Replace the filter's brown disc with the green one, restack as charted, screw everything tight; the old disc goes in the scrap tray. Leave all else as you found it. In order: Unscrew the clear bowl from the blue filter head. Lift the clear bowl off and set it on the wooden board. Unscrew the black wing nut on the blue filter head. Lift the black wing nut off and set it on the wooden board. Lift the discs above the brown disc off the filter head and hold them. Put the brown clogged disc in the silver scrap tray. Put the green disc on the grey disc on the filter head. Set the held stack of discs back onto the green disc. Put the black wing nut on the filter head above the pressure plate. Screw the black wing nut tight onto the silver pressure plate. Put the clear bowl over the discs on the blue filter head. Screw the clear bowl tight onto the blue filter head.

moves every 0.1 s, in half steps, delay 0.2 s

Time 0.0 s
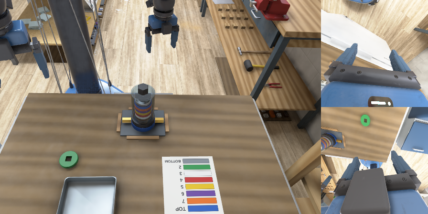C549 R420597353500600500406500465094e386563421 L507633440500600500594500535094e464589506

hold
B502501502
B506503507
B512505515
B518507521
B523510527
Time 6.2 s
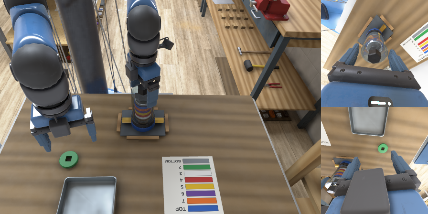C549 R448623326500600500404500473094e416573399 L491627368500600501550501413086e486565448

L500526500500512500476
L500514500
L500506500
hold
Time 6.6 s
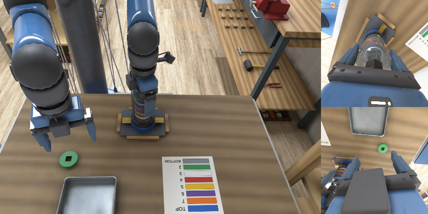C549 R448623326500600500404500473094e416573399 L491635368500600501539501408086e486564447

hold
hold
hold
hold
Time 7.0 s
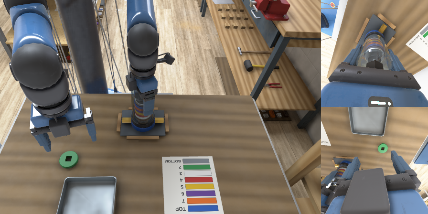C549 R448622326500600500404500473094e416573399 L491636368500600501539501408072e486564447

hold
L500498500500454500500
L500498500500408500500
L500498500500392500500
L500498500500390500500
L501498499500392500500
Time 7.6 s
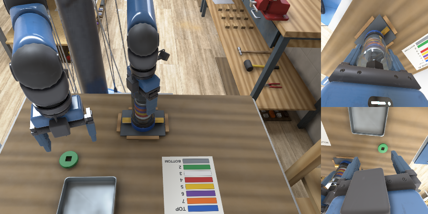C549 R448623326500600500404500473094e416573399 L491636368500600501567500426072e486564447

L501498499500392500500
L501498499500392500500
L501498499500392500500
L501498499500392500500
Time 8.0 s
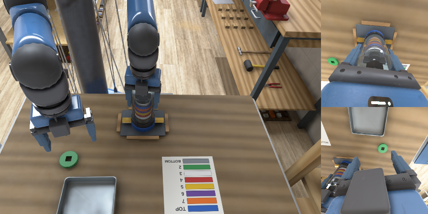C549 R448622326500600500404500473094e416573399 L491636368500600500600500500072e486564447

L501498499500392500500
L501498499500392500500
L501498499500392500500
L501498499500392500500
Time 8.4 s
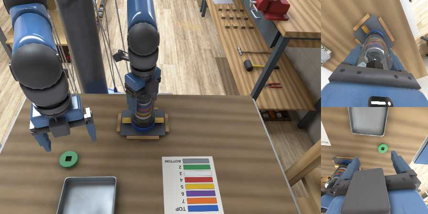C549 R448622326500600500404500473094e416573399 L491636368499600500567501574072e486564447

L501498499500394500500
L503498500500392500500
L503498500500392500500
L501498501500392500500
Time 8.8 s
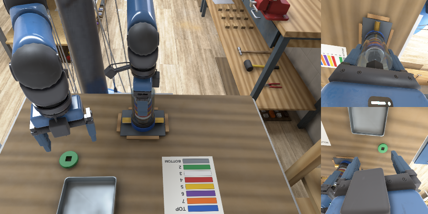C549 R448622326500600500404500473094e416573399 L491636368500600499491501600072e486565447

L501498501500392500500
L501498501500392500500
L501498501500400500510
L500498500500434500500
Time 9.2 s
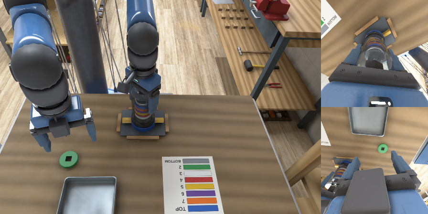C549 R448623326500600500404500473094e416573399 L491635368500600499420501560072e486565448

L500498500500468500500
hold
hold
hold
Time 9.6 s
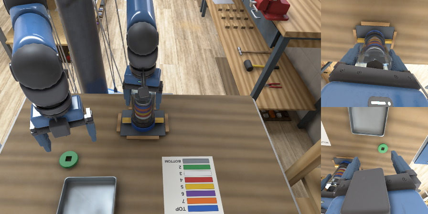C549 R448623326500600500404500473094e416573399 L491635368501600499401501512082e486565447

hold
hold
L501500501500546500500
L501500501500592500500
L500500500500608500500
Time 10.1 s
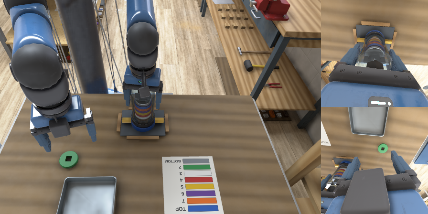C549 R448623326500600500404500473094e416573399 L491635368500600500401501517082e486565447

L500498500500608500500
L499498501500608500500
L499500501500608500500
L500500500500608500500
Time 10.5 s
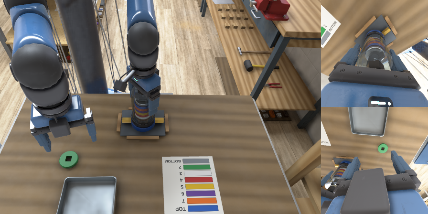C549 R448623326500600500404500473094e416573399 L491635368500600499445501583082e486565447

L500498500500608500500
L500498500500608500500
L500500500500610500500
L500500500500610500500
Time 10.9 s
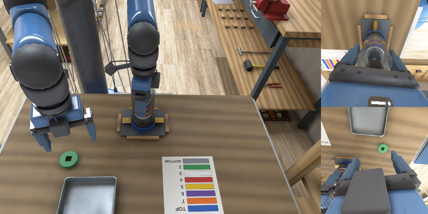C549 R448623326500600500404500473094e416573399 L491635368500600499524501597082e486565448

L499500501500608500500
L499500501500608500500
L499500501500608500500
L500498500500608500500
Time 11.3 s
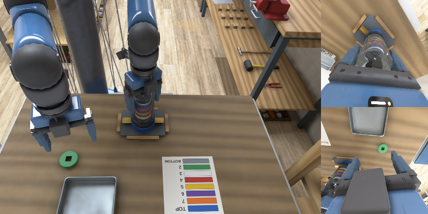C549 R448623326500600500404500473094e416573399 L491635368499600500588501547082e486565447

L501498501500608500500
L501500501500608500500
L500500500500608500500
L500498500499608499500
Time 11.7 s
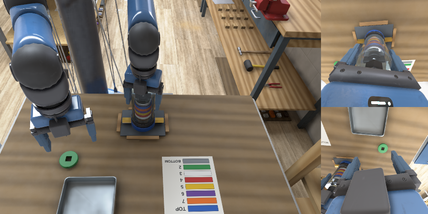C549 R448623326500600500404500473094e416573399 L491635368499600500594501466082e486564447

L500498500499608499500
L499500501500608500500
L499500501500608500500
L500500500500608500500
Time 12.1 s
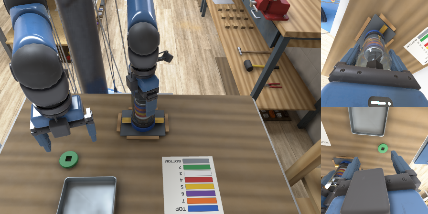C549 R448623326500600500404500473094e416573399 L491635368500600500538500408082e486564447

L500500500500608500500
L500498500500608500500
L500500500500608500500
L500500500500608500500
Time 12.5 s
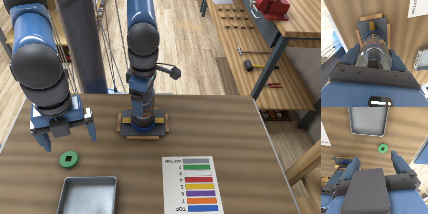C549 R448623326500600500404500473094e416573399 L491635368500600500457500410082e486564447

L500498500500602500480
L500498500500568500500
L500500500500530500500
L501500501500510500500
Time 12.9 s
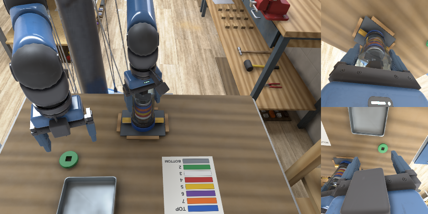C549 R448623326500600500404500473094e416573399 L491635368500600501406500465082e486564447

hold
hold
hold
hold
hold
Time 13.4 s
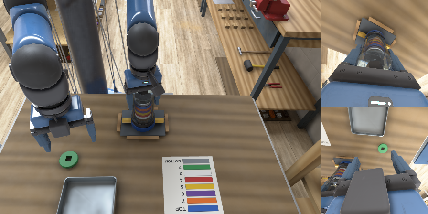C549 R448623326500600500404500473094e416573399 L491635368500600501404500473072e486564447

L499498501500454500500
L499498501500408500500
L499498501500392500500
L499498501499392499500
L500498500499392499500
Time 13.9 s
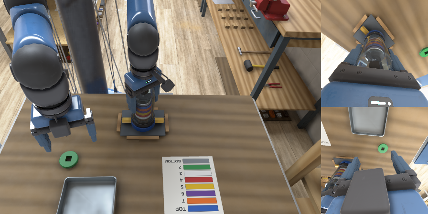C549 R448623326500600500404500473094e416573399 L491635368500600501426500433072e486564447

L500498500499392499500
L500498500499392499500
L500498500500392500500
L499498499500392500500
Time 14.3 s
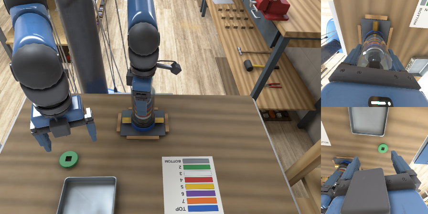C549 R448623326500600500404500473094e416573399 L491635368500600500499500400072e486564447

L499498499501392499500
L499498499501392499500
L499498499501392499500
L500498497501392499500
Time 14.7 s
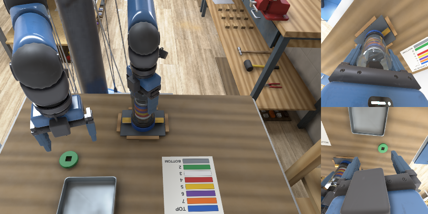C549 R448622326500600500404500473094e416573399 L491635369499600500573500432072e486564447

L500498497501390499500
L501498499501390499500
L501498499500392500500
L501498499500392500500
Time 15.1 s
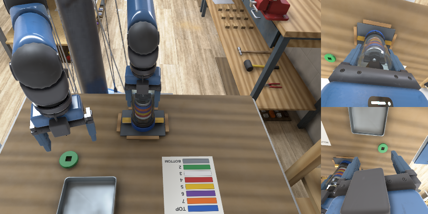C549 R448622326500600500404500473094e416573399 L491635369500600500600500509072e486565448

L501498499501392501500
L501498499501392501500
L501498499501392501500
L501498499501392501500
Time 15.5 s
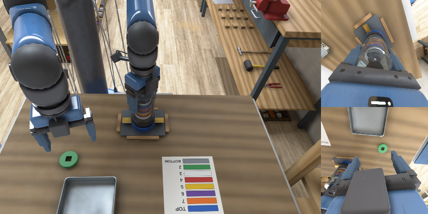C549 R448622326500600500404500473094e416573399 L491635368500600499560500580072e486565448

L503498500501390501500
L503498500501390501500
L503498500500392500500
L503498500500392500500
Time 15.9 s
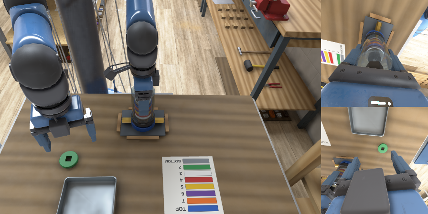C549 R448623326500600500404500473094e416573399 L491635368501600500481500598072e486565448

L501498501499392501500
L501498501499392501500
L501498501499398501510
L501498501499432501500
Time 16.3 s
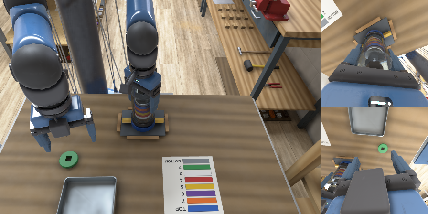C549 R448623326500600500404500473094e416573399 L491635368501600500415501552072e486564447

L501498501499468501500
hold
hold
hold
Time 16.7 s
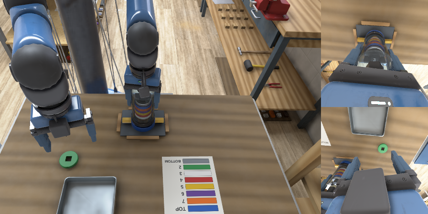C549 R448623326500600500404500473094e416573399 L491635368501600500401501511076e486564447

L499500501500500500500
hold
L499498499
hold
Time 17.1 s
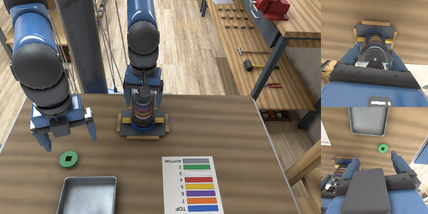C549 R448622326500600500404500473094e416573399 L491635368500600500401500511082e486565447

hold
hold
L501500501500546500500
L500500500500592500500
L499500501500608500500
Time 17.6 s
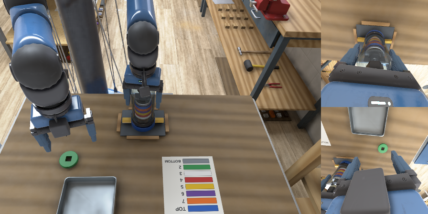C549 R448623326500600500404500473094e416573399 L491635368500600500401500511082e486564447

L499498501500608500500
L500500500500608500500
L500500500500610500500
L500498500500608500500
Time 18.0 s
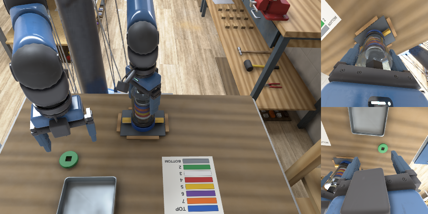C549 R448623326500600500404500473094e416573399 L491635368500600500436500577082e486565447

L500498500500608500500
L500500500500608500500
L500500500500608500500
L499498501500608500500
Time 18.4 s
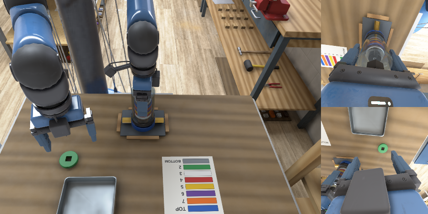C549 R448623326500600500404500473094e416573399 L491635368500600500514500599082e486565447

L499498501500610500500
L499500501500610500500
L500500500500608500500
L501500501500608500500
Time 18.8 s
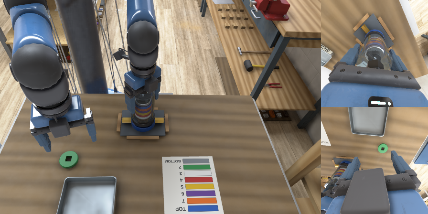C549 R448623326500600500404500473094e416573399 L491635368500600500583500556082e486565448

L501498501500608500500
L500500500500608500500
L500500500500608500500
L500498500500608500500
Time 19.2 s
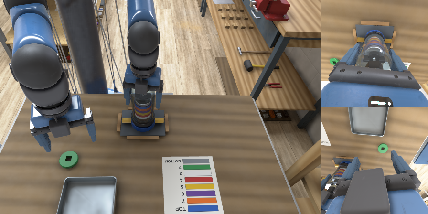C549 R448623326500600500404500473094e416573399 L491635368500600500597500476082e486565448

L500498500500608500500
L499500501500608500500
L499500501500608500500
L500500500499608499500
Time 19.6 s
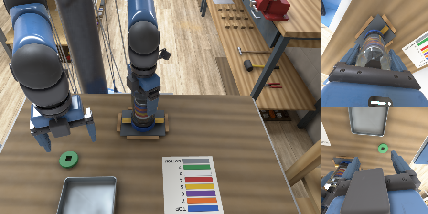C549 R448623326500600500404500473094e416573399 L491634368499600500548500412082e486564447

L500500500499608499500
L500500503500608500500
L501498501500610500500
L500498500500608500500
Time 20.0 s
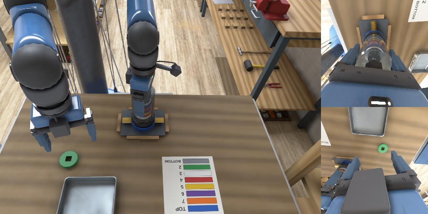C549 R448623326500600500404500473094e416573399 L491635368500600500467500406082e486564447

L500500500500602500480
L500500500500568500500
L500500500500530500500
L500498500500510500500
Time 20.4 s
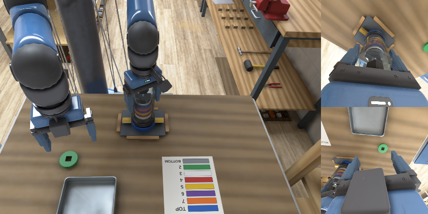C549 R448623326500600500404500473094e416573399 L491635368500600500409500459082e486564447

hold
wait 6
L501496501
hold
hold
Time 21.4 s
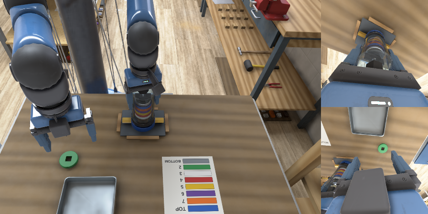C549 R448623326500600500404500473094e416573399 L491635368500600500404500473073e486564447

L501496501500454500500
L501496501500408500500
L501496501500392500500
L500496500500392500500
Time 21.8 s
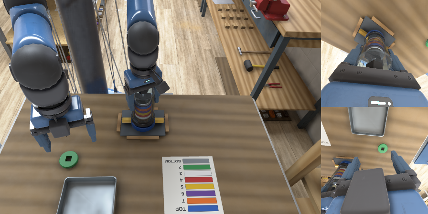C549 R448623326500600500404500473094e416573399 L491635368500600500413500450073e486564447

L500496500500392500500
L500496500500392500500
L500496500500392500500
L500496500500392500500
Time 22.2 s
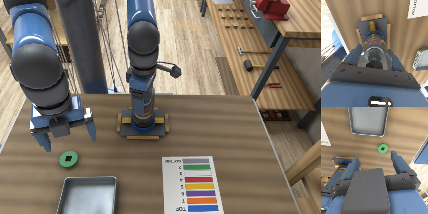C549 R448623326500600500404500473094e416573399 L491635368500600500479500402073e486564447

L500496500500392500500
L500496500500390500500
L500496500500392500500
L501496499500392500500
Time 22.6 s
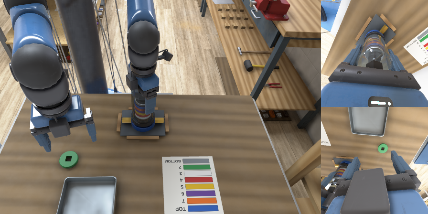C549 R448623326500600500404500473094e416573399 L491634369500600500558500418073e486565447

L501496499500392500500
L501496499500392500500
L501496499500392500500
L501496499500390500500
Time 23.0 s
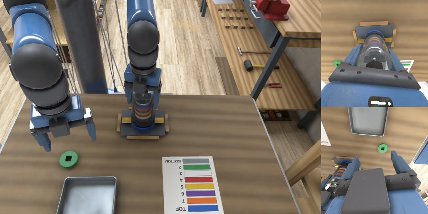C549 R448622326500600500404500473094e416573399 L491634369500600500599500488073e486565448

L501496499500390500500
L503496500500392500500
L503496500500392500500
L503496500500392500500
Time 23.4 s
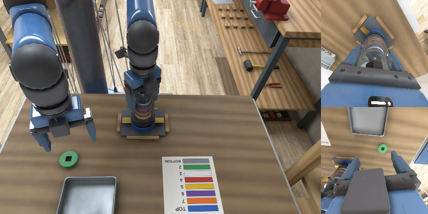C549 R448623326500600500404500473094e416573399 L491634368500600500575500566073e486565448

L503496500500392500500
L503496500500392500500
L503496500500392500500
L503496500500392500500
